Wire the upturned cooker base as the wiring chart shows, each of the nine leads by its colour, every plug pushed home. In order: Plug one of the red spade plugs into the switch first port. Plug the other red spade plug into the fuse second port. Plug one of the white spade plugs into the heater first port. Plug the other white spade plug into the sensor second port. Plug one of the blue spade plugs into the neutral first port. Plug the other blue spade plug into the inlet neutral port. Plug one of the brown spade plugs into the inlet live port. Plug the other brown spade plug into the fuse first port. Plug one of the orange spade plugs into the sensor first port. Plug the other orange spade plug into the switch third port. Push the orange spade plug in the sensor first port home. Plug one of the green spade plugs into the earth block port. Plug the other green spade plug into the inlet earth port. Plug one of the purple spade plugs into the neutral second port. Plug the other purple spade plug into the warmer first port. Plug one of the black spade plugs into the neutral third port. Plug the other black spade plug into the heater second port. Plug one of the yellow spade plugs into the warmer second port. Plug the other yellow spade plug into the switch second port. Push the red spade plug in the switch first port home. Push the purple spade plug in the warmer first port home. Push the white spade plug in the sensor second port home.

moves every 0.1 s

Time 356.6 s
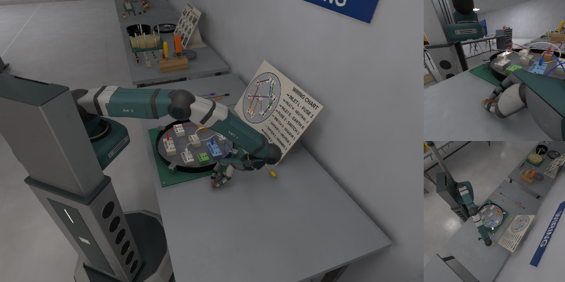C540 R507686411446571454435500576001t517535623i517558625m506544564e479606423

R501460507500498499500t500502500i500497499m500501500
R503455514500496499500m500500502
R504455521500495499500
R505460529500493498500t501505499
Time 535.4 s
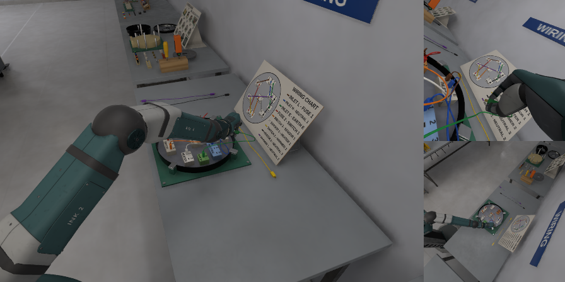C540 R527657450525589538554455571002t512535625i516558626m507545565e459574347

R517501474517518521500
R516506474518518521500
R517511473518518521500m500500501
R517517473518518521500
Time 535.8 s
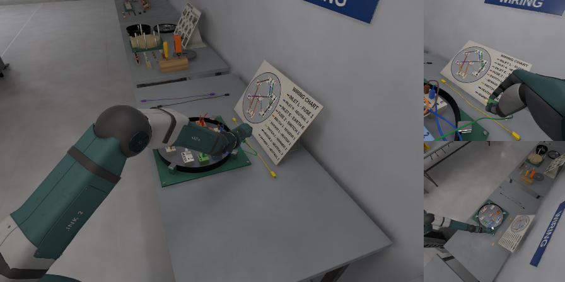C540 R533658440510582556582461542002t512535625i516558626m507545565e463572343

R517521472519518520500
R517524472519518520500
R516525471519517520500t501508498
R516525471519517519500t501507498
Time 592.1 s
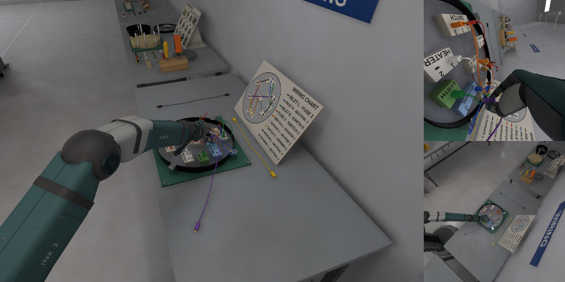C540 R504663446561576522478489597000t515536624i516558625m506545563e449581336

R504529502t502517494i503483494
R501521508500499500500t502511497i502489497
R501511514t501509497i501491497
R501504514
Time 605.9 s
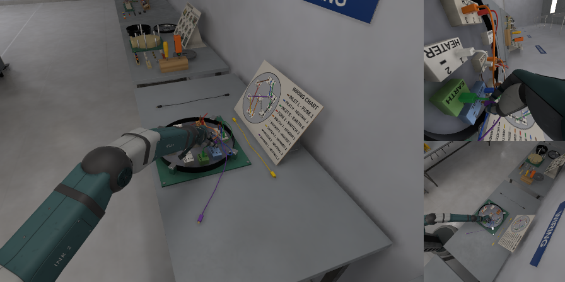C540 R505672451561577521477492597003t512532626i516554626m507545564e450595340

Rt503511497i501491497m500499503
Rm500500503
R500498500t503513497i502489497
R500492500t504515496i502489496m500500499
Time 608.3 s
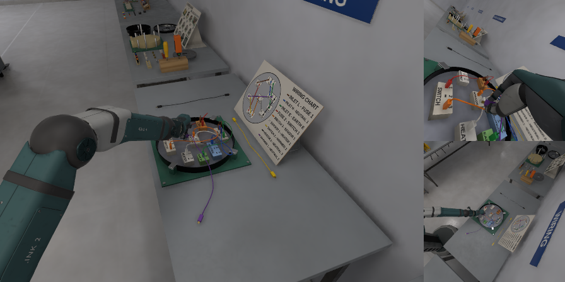C540 R476657447506594532538468587003t512532626i516553626m507545563e440571333

R476502495507512521500
R476502495507513521500
R477502495507513522500
R478502495507512521500
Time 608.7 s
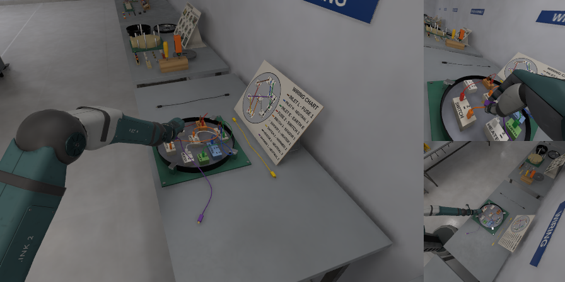C540 R466658445485589543562475575003t512532626i516553626m507545563e437567332

R478502494506512521500
R479504493506512521500
R480508493506513522500
R481512494506512521500
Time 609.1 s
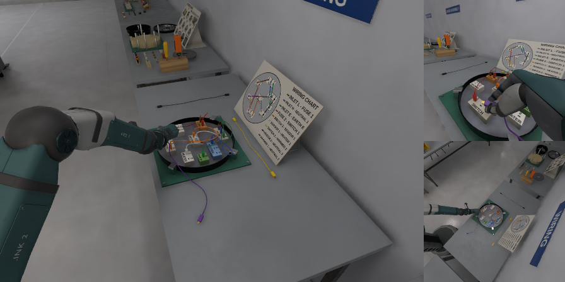C540 R457659443468578555579490560003t512532626i516553626m507545563e435565331

R483519494505511519500
R487525495504509516500
R492531496503506510500
R496533499
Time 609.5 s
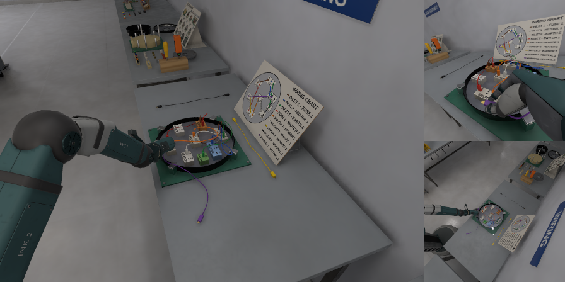C540 R452670442461568562586503551003t512532626i516553626m507545563e433569335

R499527500501501501500
R500518500
R500509499500500500500
hold
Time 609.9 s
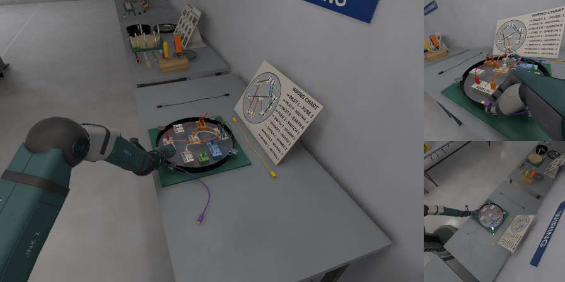C540 R451677442461567563586503551003t512532626i516553626m507545563e434575338

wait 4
R501499500
hold
hold
R500500500
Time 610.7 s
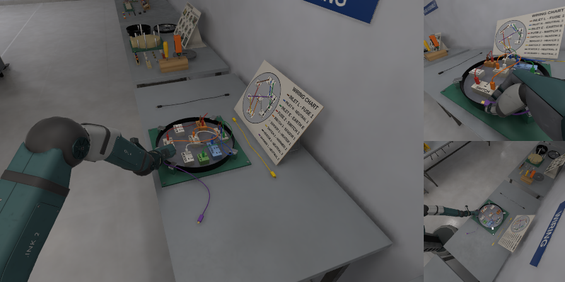C540 R452676442461567563586503551003t512532626i516553626m507545563e434575338

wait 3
R500503500501499499500t503518495i502486495
R500506500502499498500t503516496i502488496
R500507499502499498500t503514496i502489496
R500506499t504513496i502491497
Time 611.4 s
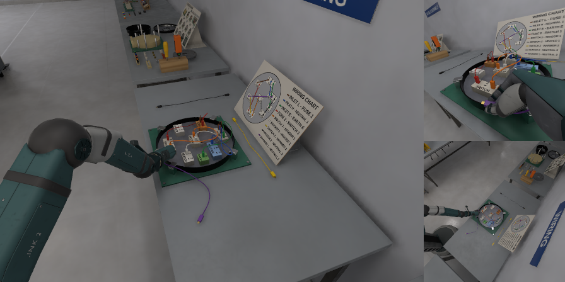C540 R452678442462567564586500551003t512531626i516553626m507545563e434576338

R500506499t503513497i501492498m500499501
R500506500t503513497i501494498m500499502
Rm500499503
Rt502512497m500500503
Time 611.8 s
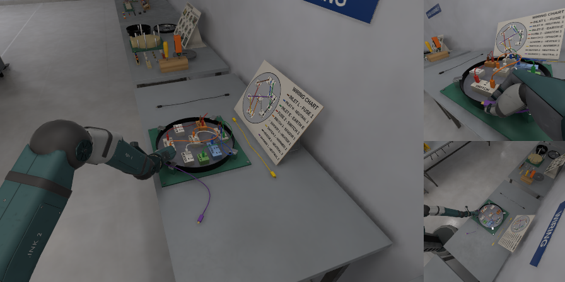C540 R452679442462567564586499552003t513530626i517552626m507544565e435577339

Ri500495498
Rm500500502
hold
hold
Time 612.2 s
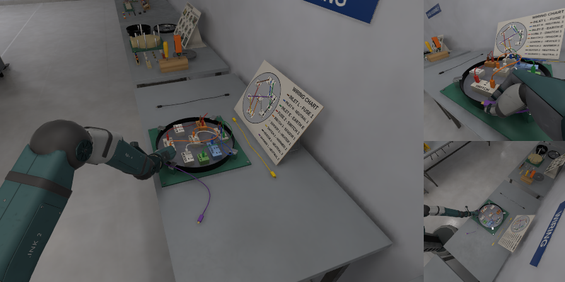C540 R452679442462567564586499552003t513530626i516552626m507544568e435577339

R499506500m500500501
R499507500
R500506500499500500500
R500506500t500512498
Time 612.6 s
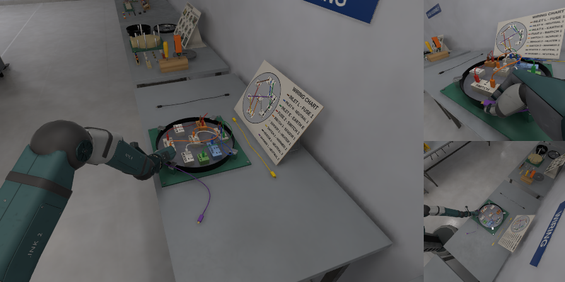C540 R452679442462567564586499552003t514530626i516552626m507544568e435577339

hold
hold
hold
hold
R500493500t500517495i501492497m500500501
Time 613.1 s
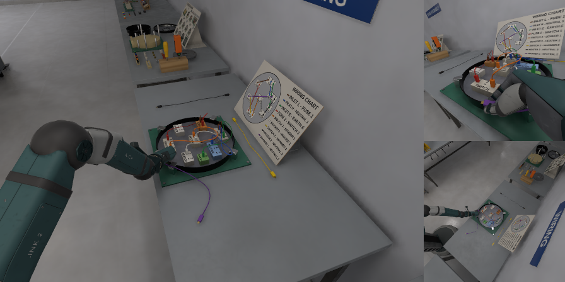C540 R452679442462567564586499552003t514530626i516552626m507544568e435578339

R501481500499499499500t501523493i502486495m500500499
R505470502498496494500t503527491i503482493m500500497
R511467503496493486500i504481492
R522473506492486475500t506525492m500500497
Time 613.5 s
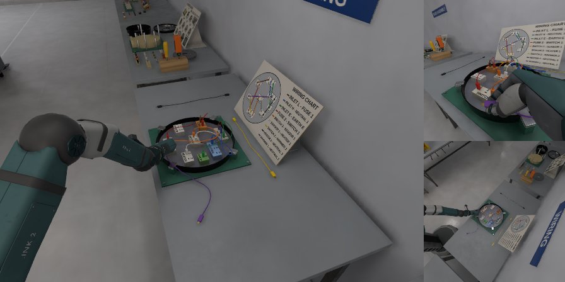C540 R454669442465572560583493556001t509532625i518552626m507544566e434571335

R531483508489481466500t508525492m500500497
R538488508487478461500
R541490507487477460500
R544490506486477459500
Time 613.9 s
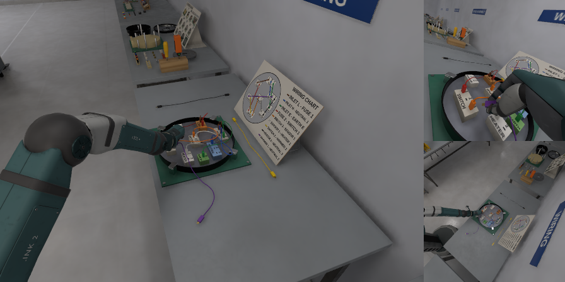C540 R469664444494592539552469580001t509532625i516553626m507544563e439571334

R546492505485476460500
R548493505485477460500t509524492m500501499
R549493505485477461500
R549495504484477462500
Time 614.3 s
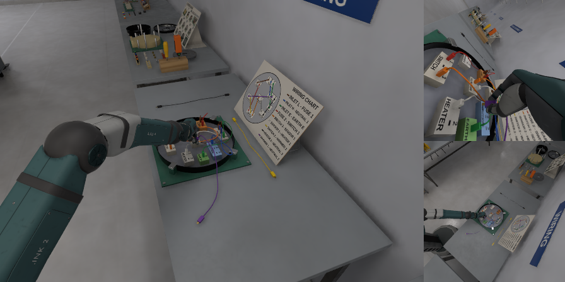C540 R490661446536590524504473596002t510533625i516553626m507545563e444576335

R546499503485479465500
R533511501489485474500
R519523500494491485500
R508529499497496494500
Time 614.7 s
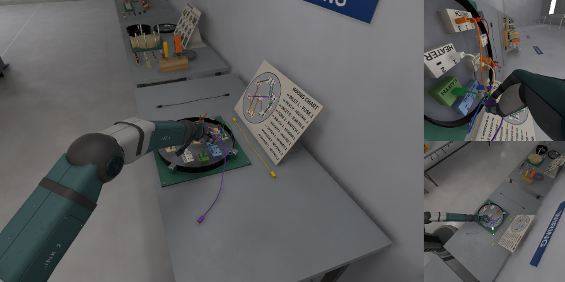C540 R505665447562575521475493597002t512533625i516554626m507545562e449584337

R503528499499499498500
R500521502
R500512506
R499504511501499500500t505523492i504478491
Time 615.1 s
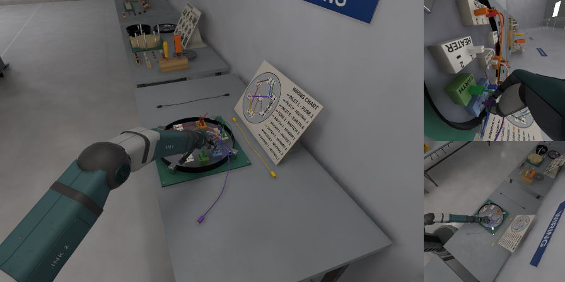C540 R506673448563574521474494596002t512533625i516554626m507545562e450591339

R498502513
R498500513500499500500
R499500510
R500499506
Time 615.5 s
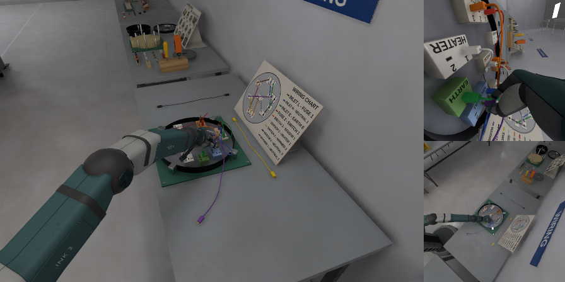C540 R505674453563574522473494596002t511533625i517554626m507545562e450597341

hold
hold
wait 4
R499500500
hold
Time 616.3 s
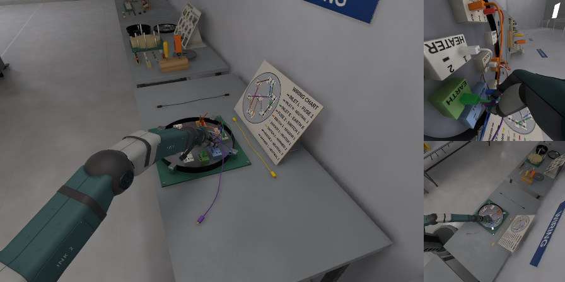C540 R505674453563574522473494596002t511533625i517554626m507545562e450598341

hold
hold
Rt505521493i503480492
Rt505519494i502482493
Rt505518495i503483494
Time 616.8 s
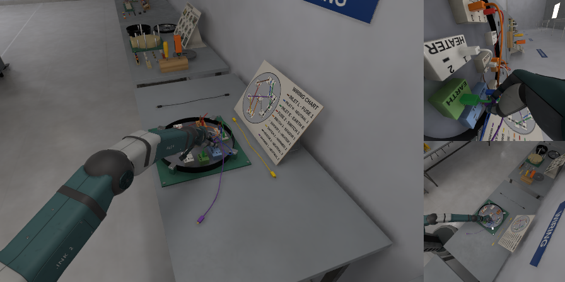C540 R505674453563574522473494596002t511533625i516554626m507545562e450598341

Rt505517495i503484494
hold
Ri500486495
Rt505517495
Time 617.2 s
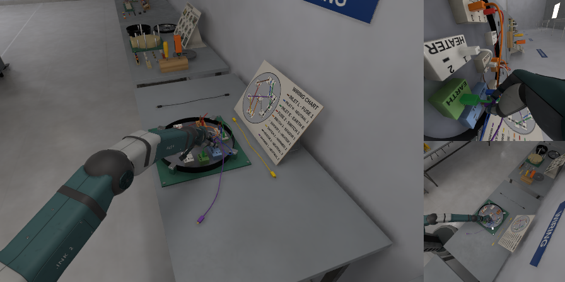C540 R505674453563574522473494596002t511532625i517553626m507545562e450598341

hold
R500500500502500500500t505518495i502484494
R500499498509504502500t505521494i503482493
R499498496517507504500
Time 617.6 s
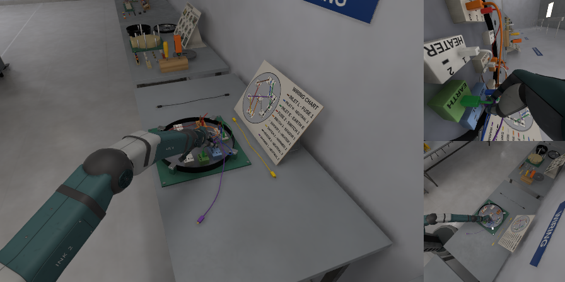C540 R505673453562574526477485596002t512532625i516553626m507545562e450596341

R499498497514505503500
hold
hold
hold
hold
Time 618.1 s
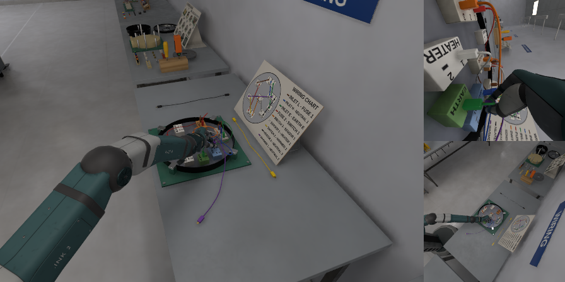C540 R505673453562572531480476595002t512532625i517553626m507545562e450594340

hold
hold
R500500498
hold
R500501498
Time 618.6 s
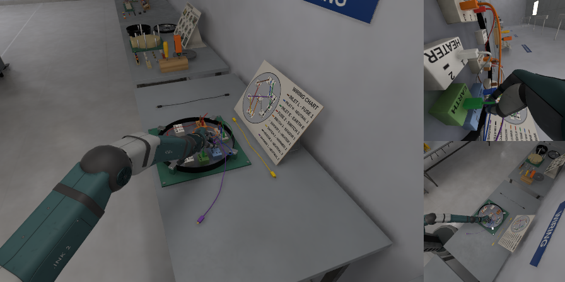C540 R505673452562572531480476595002t512532625i517553626m507545562e450594340

R500502499
R500504500
R500505500
hold
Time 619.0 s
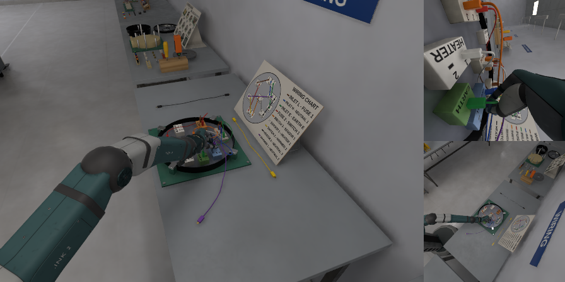C540 R505674452562572531480476595002t511532625i516554626m507545562e450594340

hold
R500502500
hold
hold
R500502500500501501500t506526491i504476490
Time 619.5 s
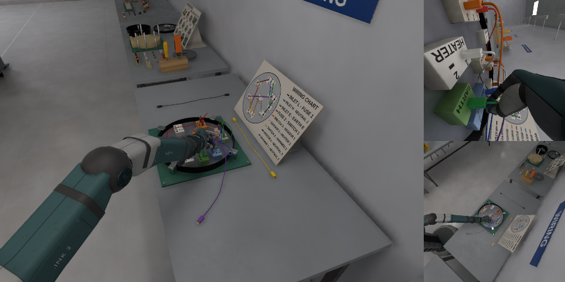C540 R505674452562572531480476595002t511532625i516554626m507545562e450595340

R500503500501501501500t506527490i504475489
R500504500501501501500
R500506499501501501500i504475489
R500507499
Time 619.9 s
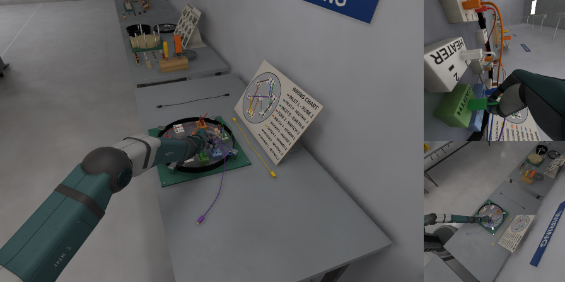C540 R505675452562572532481474595001t509534625i517553626m507545562e450595340

R501508499500501501500
R501509499500501501500
R501509498500501501500
R500509498
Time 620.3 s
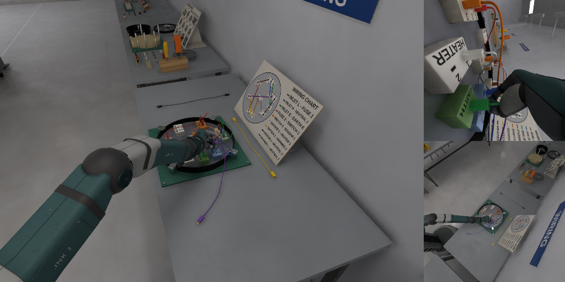C540 R505675452561572533482473594000t507534624i517554626m507545562e450596340

hold
hold
hold
R501508499
hold
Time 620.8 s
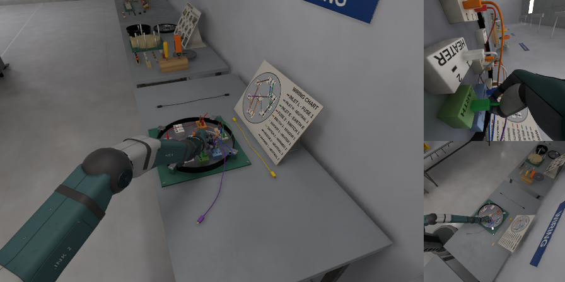C540 R505675452561572533482473594000t507535624i517554626m507545562e450596340

hold
hold
R500505499t510522493i504477491m500500501
R500503499t509513496i501489495m500499505
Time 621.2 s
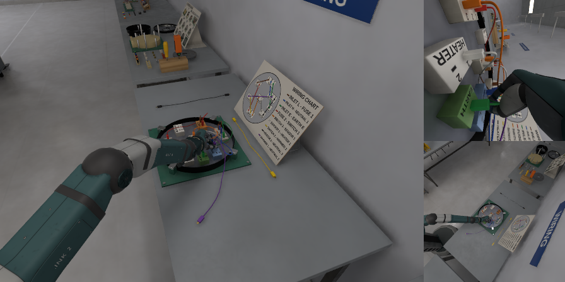C540 R505675452561572532482473595000t507535624i516554626m507545563e450596340

R500502500t509502500i500503499m500499506
R501502500498500500500t508498500i499510500m500498508
R501498500488496497500t508497500i499507498m499499507
R502494500479492495500t506498500i499505499
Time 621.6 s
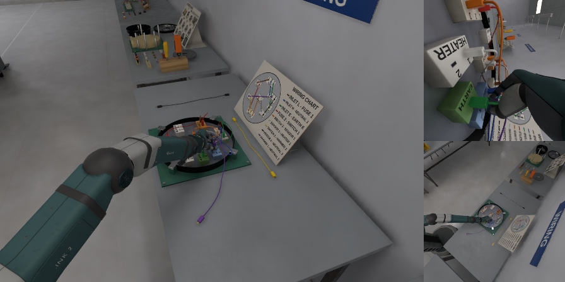C540 R505675452562574526478484596004t515532624i516560625m506543572e450596340

R501493500483493496500t504499500m500500502
Rt501500500m500501501
Rt499500500
Rm500500501
hold
Rt499501500
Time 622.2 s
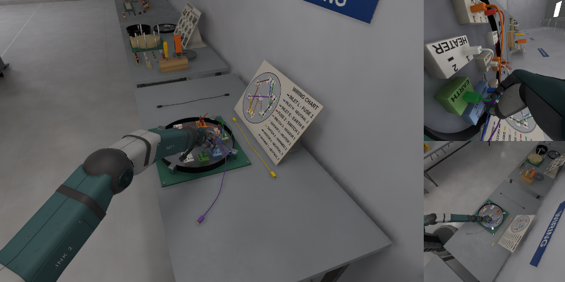C540 R505674452562575521474495596006t516532624i515562625m506543574e450596340

Rt499505500i500499501
Ri500498501
R501500500t500505500i501497501
R501500500t500501500i501494500
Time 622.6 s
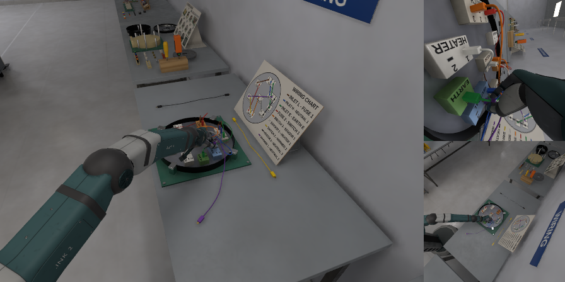C540 R505674452562575521474495596002t515535625i516561626m506543575e450596341

Rt501506498i501492498m500500499
Rt501514496i502486495m500500497
Rt502520493i503481492
Ri503482493m500500497
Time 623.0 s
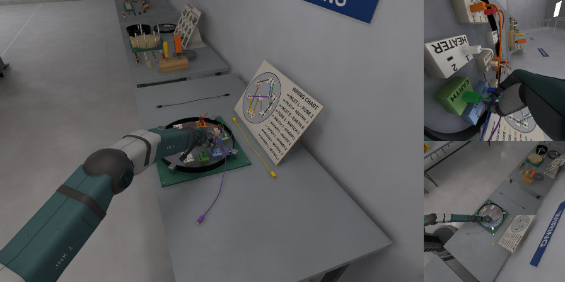C540 R506674452562575521474495596000t515536625i516558626m506543572e450596341

Rm500500497
Rm500500497
Rm500500497
Rt502521492i503480492m500500497
R499501499501501501500t503523491i504478491m500500497
R498502499502502502500m500500497
